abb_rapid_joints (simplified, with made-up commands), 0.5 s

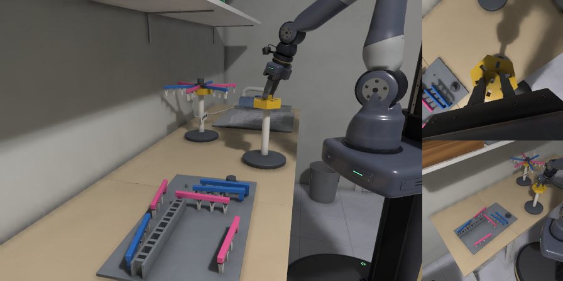R joints 58 9 115 2 37 -5, 256 -303 1005, 20 -27 -94, -81 -59 0, 31. Torso joints 508. Base. Camera 745 665 1178, -26 -91 -31, -96 27 0
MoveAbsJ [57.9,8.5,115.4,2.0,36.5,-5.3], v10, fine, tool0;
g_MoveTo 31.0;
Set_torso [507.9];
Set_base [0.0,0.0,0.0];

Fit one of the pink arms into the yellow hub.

MoveAbsJ [57.9,7.1,114.3,2.1,38.9,-5.6], v20, fine, tool0;
g_MoveTo 41.0;
Set_base [0.1,0.1,0.0];
